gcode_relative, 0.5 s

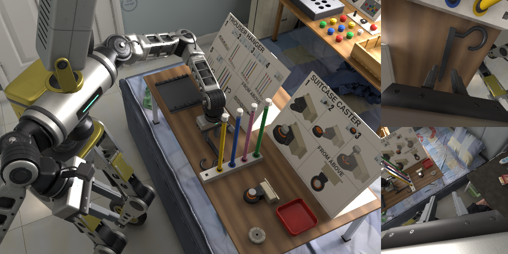R 376 -278 760, 57 30 -77, 48 -88 1, 38. L 373 291 353, -6 5 -100, -63 -78 0, 32. Base. Camera 681 -559 1455, -27 59 -76, 91 42 0

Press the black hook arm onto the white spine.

T2 G91 G1 X0.1 Y1.8 Z-31.6 A0.0 B0.0 C0.5 S29.6
